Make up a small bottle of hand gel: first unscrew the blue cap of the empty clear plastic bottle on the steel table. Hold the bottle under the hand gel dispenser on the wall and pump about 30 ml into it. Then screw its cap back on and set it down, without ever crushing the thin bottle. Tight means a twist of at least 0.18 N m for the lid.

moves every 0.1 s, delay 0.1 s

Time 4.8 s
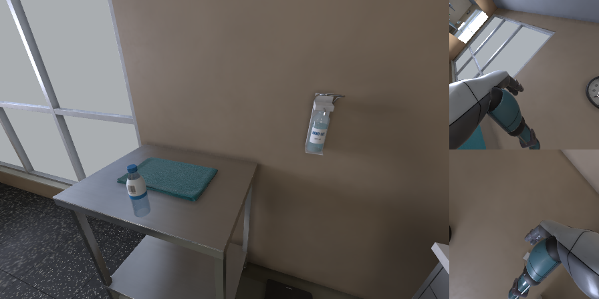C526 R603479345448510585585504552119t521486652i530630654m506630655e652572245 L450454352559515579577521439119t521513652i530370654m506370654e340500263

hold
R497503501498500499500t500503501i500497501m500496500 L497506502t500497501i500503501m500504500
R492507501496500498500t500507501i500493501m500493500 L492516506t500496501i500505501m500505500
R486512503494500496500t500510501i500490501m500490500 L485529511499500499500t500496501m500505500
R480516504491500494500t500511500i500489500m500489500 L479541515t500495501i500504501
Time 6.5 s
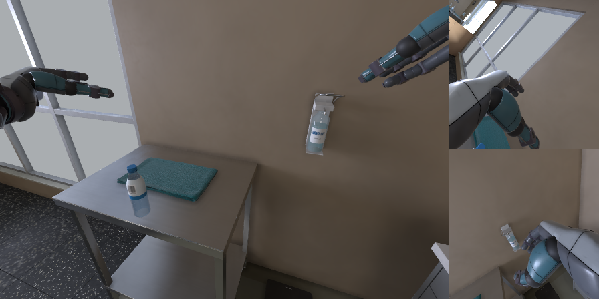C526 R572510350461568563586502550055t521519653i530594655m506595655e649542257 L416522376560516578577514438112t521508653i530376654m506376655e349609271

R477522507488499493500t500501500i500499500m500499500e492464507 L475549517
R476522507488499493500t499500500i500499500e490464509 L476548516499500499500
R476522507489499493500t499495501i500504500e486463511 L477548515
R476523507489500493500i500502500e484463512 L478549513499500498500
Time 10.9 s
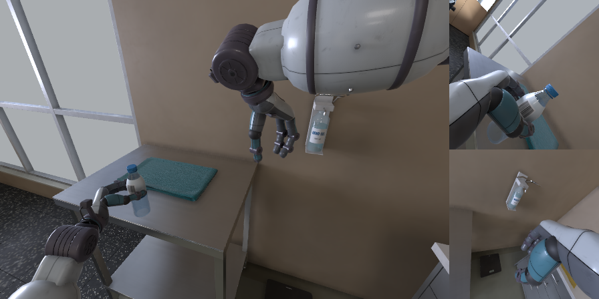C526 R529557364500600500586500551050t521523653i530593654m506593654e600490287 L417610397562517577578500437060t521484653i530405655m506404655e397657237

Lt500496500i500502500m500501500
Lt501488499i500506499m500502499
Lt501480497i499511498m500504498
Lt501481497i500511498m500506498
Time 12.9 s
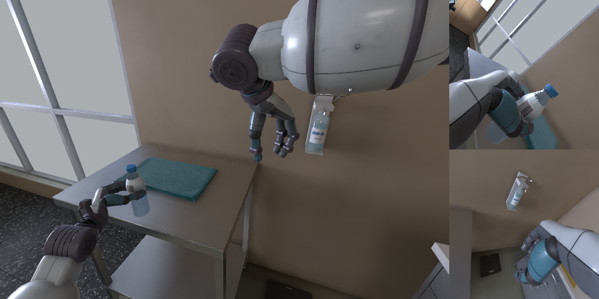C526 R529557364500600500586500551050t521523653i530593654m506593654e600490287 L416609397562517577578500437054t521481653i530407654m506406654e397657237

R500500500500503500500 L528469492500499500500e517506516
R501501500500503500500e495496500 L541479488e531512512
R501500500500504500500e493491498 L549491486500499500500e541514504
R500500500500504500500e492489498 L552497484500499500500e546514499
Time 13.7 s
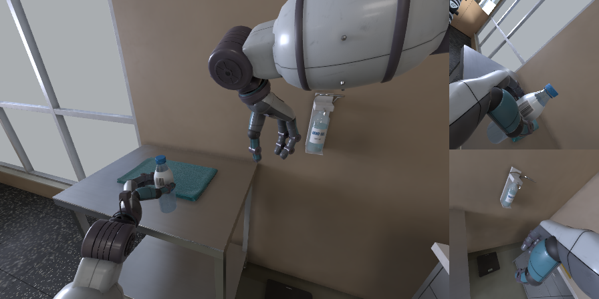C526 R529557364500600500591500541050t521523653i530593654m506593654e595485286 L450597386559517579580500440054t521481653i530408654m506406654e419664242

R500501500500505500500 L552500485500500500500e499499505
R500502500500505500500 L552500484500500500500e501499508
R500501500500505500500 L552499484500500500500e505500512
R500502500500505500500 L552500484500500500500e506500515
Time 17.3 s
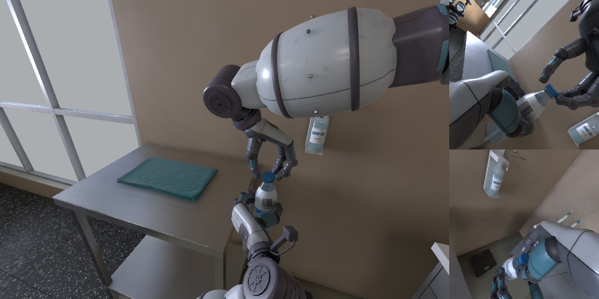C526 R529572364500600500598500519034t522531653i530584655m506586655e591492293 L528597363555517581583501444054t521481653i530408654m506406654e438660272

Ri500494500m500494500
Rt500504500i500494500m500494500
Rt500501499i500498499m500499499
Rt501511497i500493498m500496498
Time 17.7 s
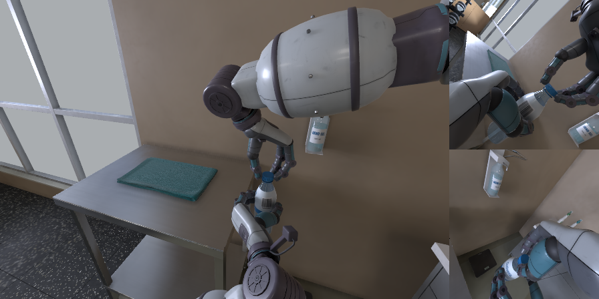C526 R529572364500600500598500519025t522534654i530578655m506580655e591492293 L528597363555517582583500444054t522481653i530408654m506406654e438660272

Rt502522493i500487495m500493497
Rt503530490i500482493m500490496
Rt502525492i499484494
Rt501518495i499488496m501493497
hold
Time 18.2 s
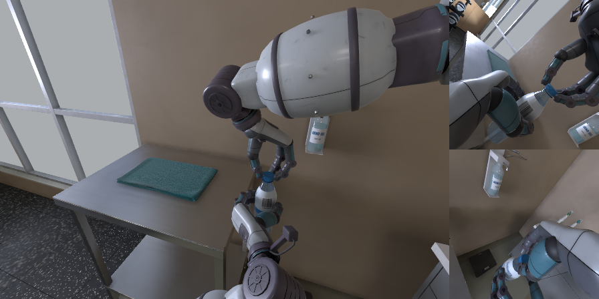C526 R529572364500600500598500519020t522537653i530576654m505580654e591492293 L528597363555517582583501444054t522481653i530408654m506406654e438660272

Rt501519495
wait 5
Rt500510498i500494499m500496499
Rt500500499i500499500m500499500
Rt500499500i500501500m500501500
hold
Rt501500500i500501499m500501499
Rt500499500m500501500
Rt500496500i500505500m500505500 Lt500481497
Rt499494500i500509500m500508500
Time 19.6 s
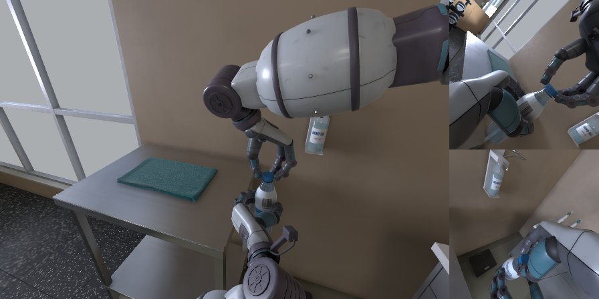C526 R529572364500600500598500519026t523534653i530579654m506582654e591492293 L528597363555517582583501444054t522481653i530408654m506406654e438660272

Rt499495500i499510500m500506500
Ri500505500m500502500
Rm500499500
Ri500499501
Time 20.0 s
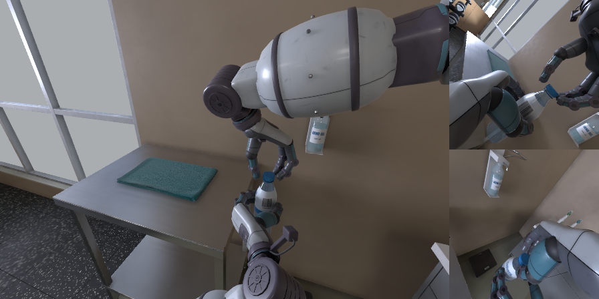C526 R529572364500600500598500519039t522529653i530588654m506589654e591491293 L528597363555517581583501444054t521481653i530408654m506406654e438660272

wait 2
R500500499
R500500497
R500500497
hold
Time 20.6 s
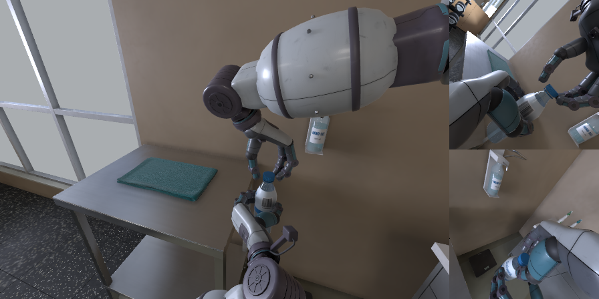C527 R529572363500600500598500519039t522528653i530587655m506587654e591491293 L528597363555517581583501444054t521481653i530408654m506406654e438660272

hold
hold
R500500500t500503500i500495500m500497500
Rt500505500i500494500m500495500
Ri500493500
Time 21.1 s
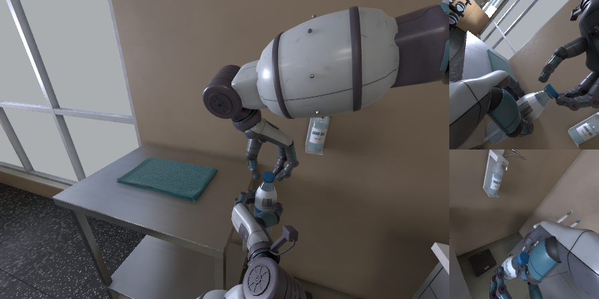C527 R529572363500600500598500519036t522529653i530585655m506586654e591491292 L528597363555517581583501444054t521481653i530408654m506406654e438660272

Rt500504500i500493499m500495500
Rt500504500i500499499m500495500
Rm500495500
Rt500499500m500495500
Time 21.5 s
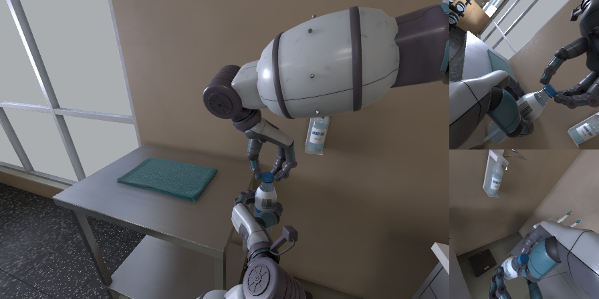C526 R529572363500600500598500519026t522534653i530581655m506580655e591491292 L528597363555517582583500444054t521481653i530408654m506406654e438660272

Rt500508498i500492499m500498499
Rt501515496i500488498m500496498
Rt501513497i500491498m500497498
Rt501515496i499491497m501495498
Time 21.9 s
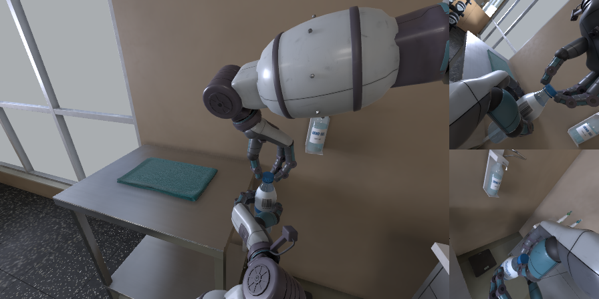C526 R529572363500600500598500519023t522536653i530579655m505579654e591491292 L528597363555517581583500444054t521481653i530408654m506406654e438660272

Rt501517495i499489496m501494497
Rt501519494i499488496
hold
Rt502519494i500487496
Rt502520494m500493497
hold
Ri499486496
Rt502521494
Rm501492497
Rt502522493i499485495
R500500500499498501500t502523493i499484495
R500500500499493500500
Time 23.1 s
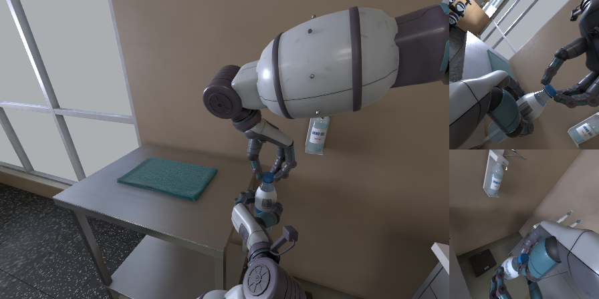C526 R529572363500600500598500519022t522537653i530578654m506579654e591491293 L528597363555517582583501444054t521481653i530408654m506406654e438660272

R500500499500488500500t502524492i499484494
R499499499500485500500i499483494
R499499499500484500500t501525491i500482494m500492497
R500500499500483500500t500525491e514498491
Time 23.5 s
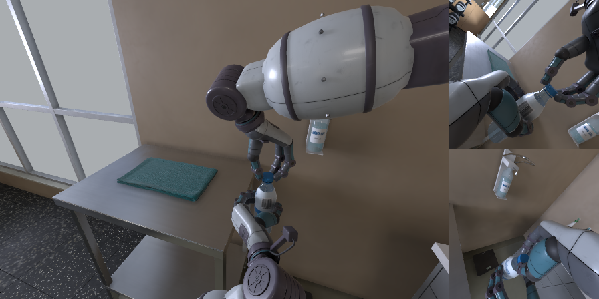C526 R528572363500600500593500537021t524537653i529579654m506578654e596491290 L528597363555517582583500444054t522481653i530408654m506406654e438660272

R500500500501482501500
R499500499501481501500t497524492
R499500499500481500500
R500499499500481500500t494523492i499481493e517501490
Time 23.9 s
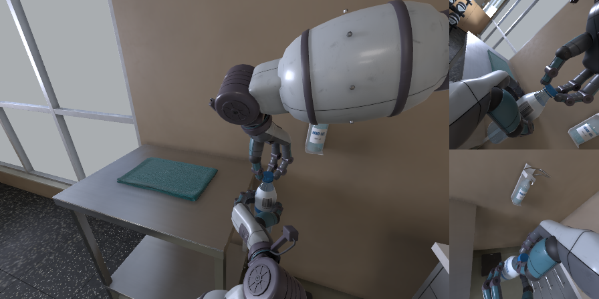C526 R528572363500600500582500558019t528539652i531579655m505577653e601491287 L528596363555517582583500444053t522481653i530408654m506406654e438660272

R500499499500481501500
R499499499500480501500t492522492
R500500499500476501500e522507487 L500501500500503500500
R500499499500472501500t491522492 L500500501500507500500
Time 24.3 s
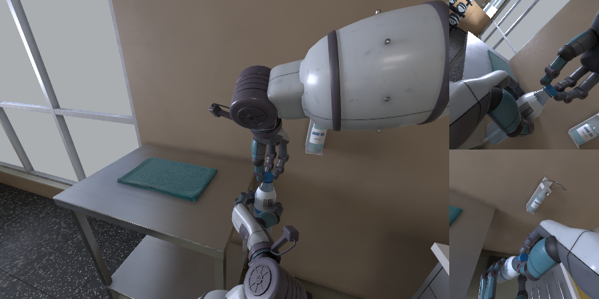C526 R528573362501600500562500578019t528539652i531579654m505577653e608493284 L528597363555517582583500444053t522481653i530408654m506407654e438660272

R500499499500469501500 L499500501500510500500
R500499499500468501500e531515482 L498500501500510500500
R501500499500469501500i498483494m502489496 L498500501500510500500
R501499499500469501500e527517483 L498500501500510500500e471492507
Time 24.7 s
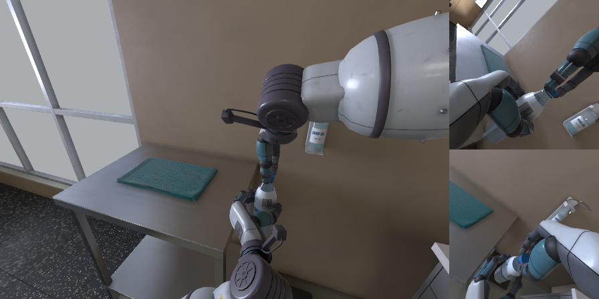C526 R528572362501600500523500597020t520538652i531577654m505581654e620498277 L528597363564517575576500435053t521481653i530408654m506407654e430659273

R501500499500469502500 L498501501500510500500
R501499499500469502500t502524493i499485495e521518487 L498500502500510500500
R502500499500469501500 L498500502500510499500
R502499499500469501500 L498500502500510499500
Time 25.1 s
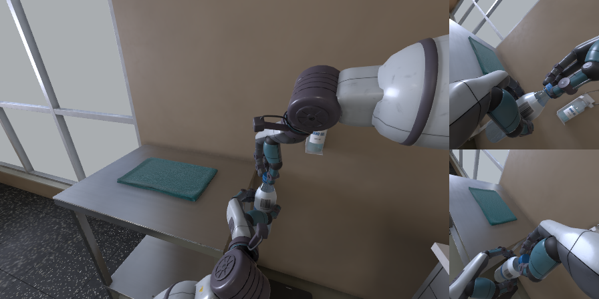C526 R528572361501600500476500597021t518537652i530576654m505581654e629505271 L528597363574517565566501425053t521481653i530408654m506407654e419656276

R501500500499469501500 L498501502500510500500
R502500500499469501500t504524492 L498500502500510500500e473487509
R501500500499469502500 L498500502499510500500
R501500500499469501500e502529509 L498500502500509500500
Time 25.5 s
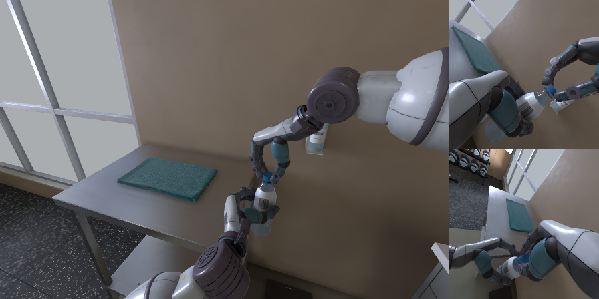C526 R528572361501600501434500575021t519537653i530576654m505581654e635515270 L528597363583517553554501416053t521481653i530408654m506407654e408651279

R502499500499469501500 L498500502500509500500
R501500500498469501500e493524516 L498500502500510500500e473482509
R501500500498469500500 L499501502500510499500
R500500500499469500500 L498501502500510499500
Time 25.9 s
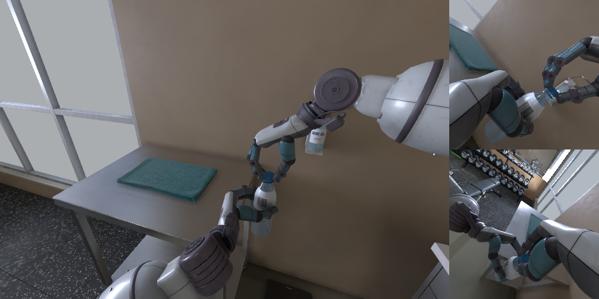C526 R529572361500600501407500537020t520538652i530576654m505581654e634527275 L528597363589518541542501409053t521481653i530408654m506407654e397645283

R500500500499469500500 L498501502500510500500e474479511
R501499500498469500500e479511523 L499500502500510500500
R501499500498469500500 L499500502500510500500
R500499500498469499500t504524492 L499500502500510500500
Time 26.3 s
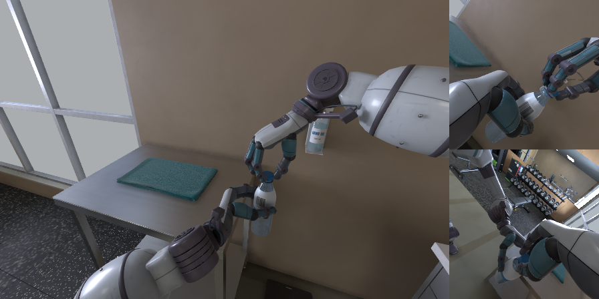C526 R530572361500600501400500492020t520538652i530576654m505581654e627534283 L528597363595517528528500404053t521481653i530408654m506407654e387637287

R500499501499469499500e472503524 L499500503500510500500
R500499501499469499500 L499501503500510500500
R500498500498469499500 L499501502500510500500
R500499500498468499500e470498520 L499501502499510500500
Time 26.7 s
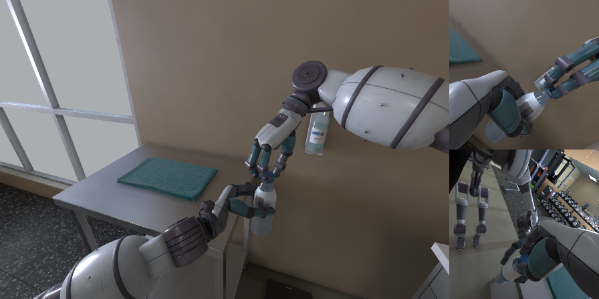C526 R530572361499600501418500443020t522538653i530577654m505580654e614538295 L528597364598517512512501401053t521481653i530408654m506407654e376625292

R499498501499468499500 L499501503500510500500
R499498500499469498500e471487516 L499501502500510500500
R499499500499473498500e476477511 L499501502500509500500
R500497500499479499500e481473507 L500500502500507500500
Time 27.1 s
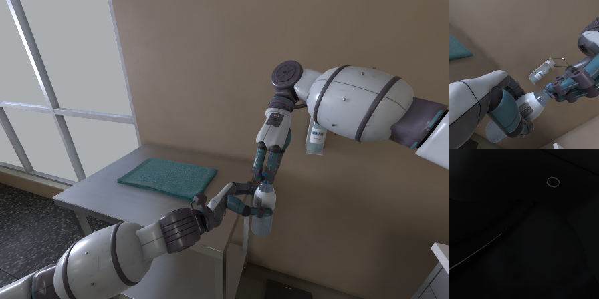C527 R530572362499600501452500412020t522538653i530576654m505580654e603532301 L528597363598517498498500400053t520481653i530409654m506407654e370615297

R500498499499487499500
R501496500e494490501
R501499500500499499500t502521493i499486495m501490496 L500501500
Rt501515495i499490496m501492497
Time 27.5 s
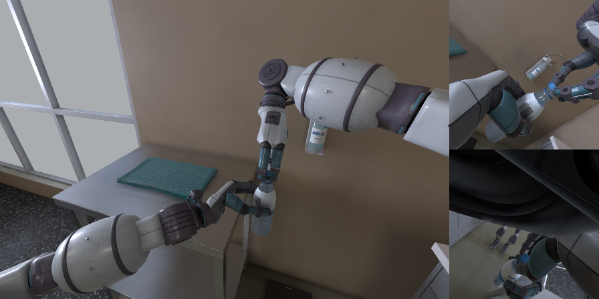C526 R530571362499600500467500406020t522538653i530576654m505580654e600527302 L528597364598517493493501400053t520481653i530409654m506407654e369612299

Lt503481497i499511498m501506499
Rt501516495i499490497
R500499500i499491497
hold
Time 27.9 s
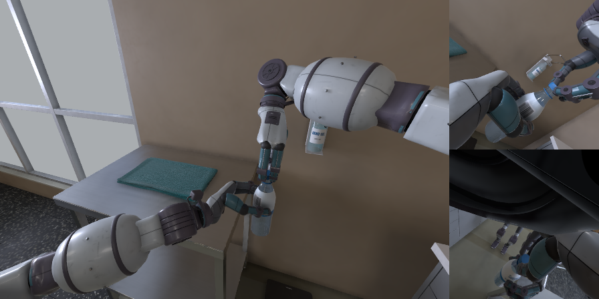C526 R530571362500600500467500406021t522536652i530576653m506580654e600527302 L528597364598517493493501400053t521481653i530409654m506407654e369612299

hold
hold
R500499500
hold
hold
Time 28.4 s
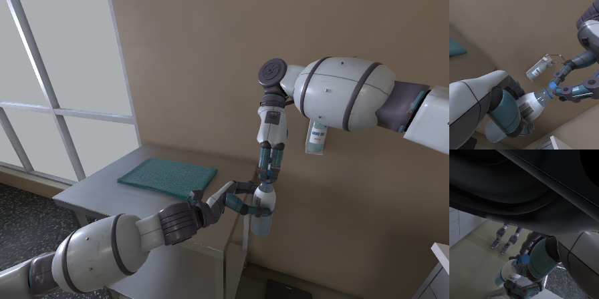C526 R530570362500600500467500406021t522536652i530576654m506580654e600527302 L528597364598517493493501400053t521481653i530408654m507407654e369612299

hold
R500489500500501500500
R501478501499503500500
R502473504498512501500e501487497
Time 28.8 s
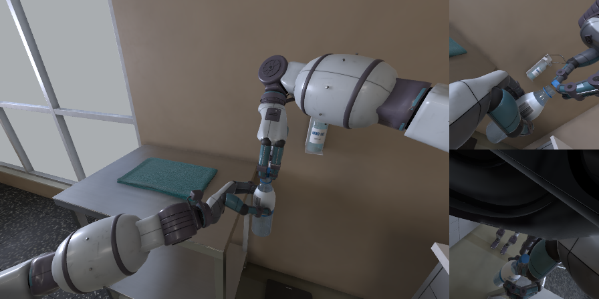C527 R530567362500600500466500406021t522536652i530576654m506580654e600527302 L528597364598517493493501400053t521480653i530408654m507407654e369612299

R504477508496522501500t502518495i499489496e505489495
R506480510495526501500t502521494i499487496m501491497e508493494 L501500500
R507483510495526502500t503524493i499486495m501490496e512496492
R507486510496527502500t503525492i499485495e515498492
